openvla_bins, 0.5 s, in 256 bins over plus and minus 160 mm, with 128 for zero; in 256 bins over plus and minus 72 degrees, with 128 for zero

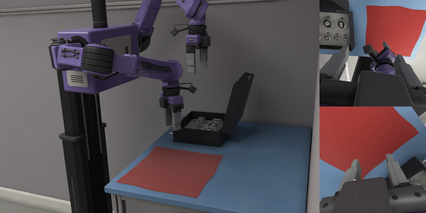R 51 71 1389, 5 96 29, -49 -23 84, 53. L 141 -145 1331, 5 96 28, -50 27 -82, 94. Base. Camera 608, -5 -96 -28

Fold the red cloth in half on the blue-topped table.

136 134 107 129 142 133 136 128 128 128 128 128 128 255 128 128 128
